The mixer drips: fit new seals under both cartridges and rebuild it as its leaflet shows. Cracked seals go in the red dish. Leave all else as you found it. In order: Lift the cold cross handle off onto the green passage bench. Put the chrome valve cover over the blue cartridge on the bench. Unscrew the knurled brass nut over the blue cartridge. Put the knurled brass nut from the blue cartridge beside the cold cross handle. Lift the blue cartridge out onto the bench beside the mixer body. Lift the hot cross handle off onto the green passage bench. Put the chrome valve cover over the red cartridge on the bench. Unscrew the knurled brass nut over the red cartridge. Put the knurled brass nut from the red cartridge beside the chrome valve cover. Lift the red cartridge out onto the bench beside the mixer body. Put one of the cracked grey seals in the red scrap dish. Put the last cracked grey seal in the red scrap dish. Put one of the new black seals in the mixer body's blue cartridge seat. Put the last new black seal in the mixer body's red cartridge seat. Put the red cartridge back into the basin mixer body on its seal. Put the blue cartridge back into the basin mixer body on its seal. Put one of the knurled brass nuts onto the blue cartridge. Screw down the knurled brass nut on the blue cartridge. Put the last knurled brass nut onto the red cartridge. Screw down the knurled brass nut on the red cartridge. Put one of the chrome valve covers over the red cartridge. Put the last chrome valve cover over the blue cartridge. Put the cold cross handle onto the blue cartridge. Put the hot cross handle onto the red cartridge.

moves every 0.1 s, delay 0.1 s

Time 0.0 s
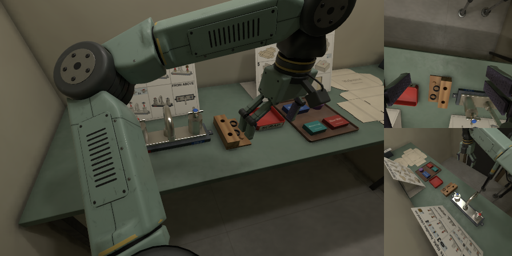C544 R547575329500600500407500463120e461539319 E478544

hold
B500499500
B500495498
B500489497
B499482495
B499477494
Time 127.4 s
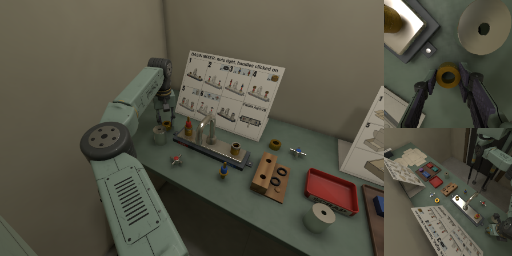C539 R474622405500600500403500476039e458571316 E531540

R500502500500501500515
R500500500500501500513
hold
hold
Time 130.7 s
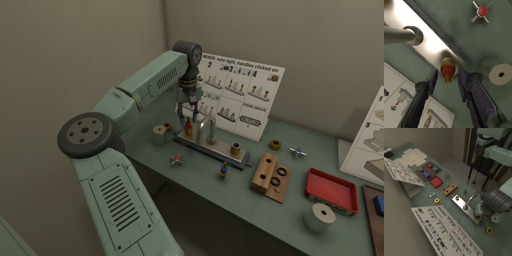C539 R498605389500600500403500477037e454561312 E531540

hold
hold
R500499500500500500471
hold
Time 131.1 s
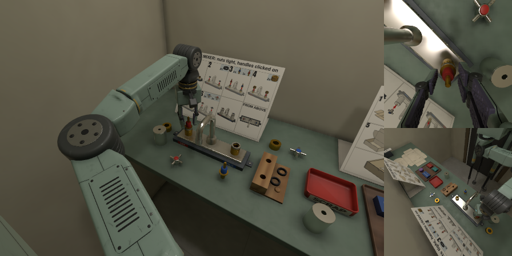C539 R498607389500600500403500477037e454562312 E531540

hold
hold
hold
hold
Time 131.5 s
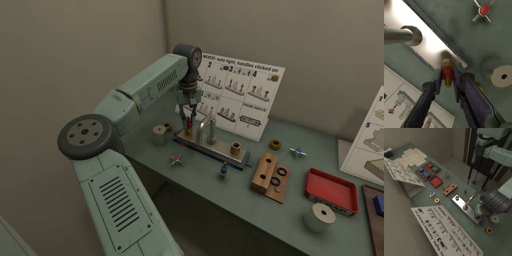C539 R498607389500600500403500477020e454562312 E531540

hold
hold
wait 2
R500495500
R500488500
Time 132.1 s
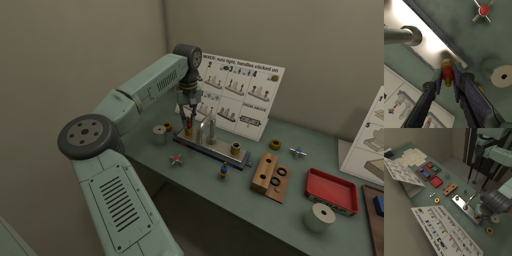C539 R498607389500600500403500477019e454562312 E531540

R500478500
R500472499
R496474495
R490481490e493487490
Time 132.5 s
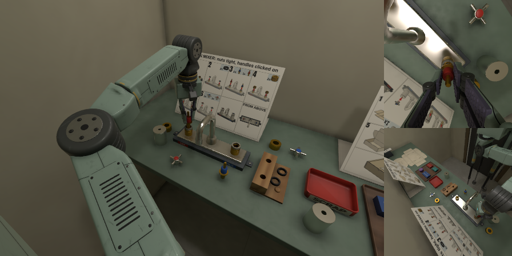C539 R498599389500600500403500477019e455558312 E531540

R482496484e483489481
R478509479e477496477
R475519476
R475524475
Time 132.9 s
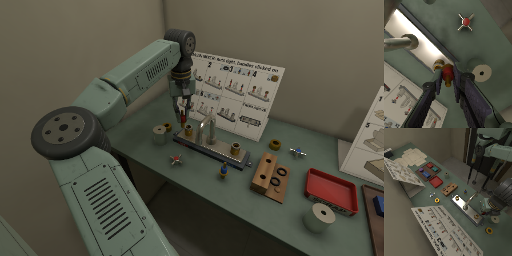C539 R491596383500600500403500477019e449554305 E531540

R475528475
R478529478
R486528487
R494525494
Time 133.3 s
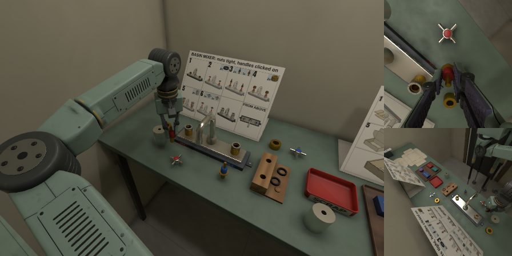C539 R481607373500600501403500477019e438560295 E531540

R499518499
R500512500
hold
R500501500500500500515
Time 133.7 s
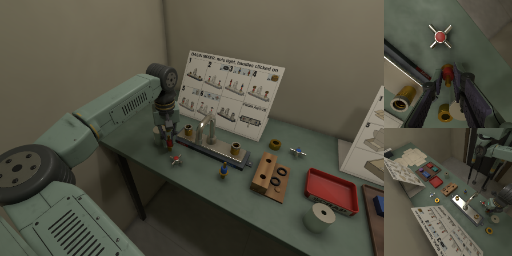C539 R480615372500600500403500477019e436564293 E531540

hold
hold
hold
hold
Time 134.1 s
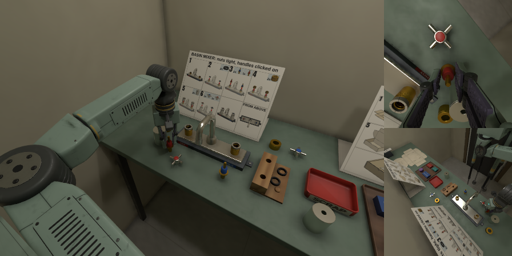C539 R480616372500600500403500477030e436564293 E531540

hold
hold
hold
R500495500
R500490500
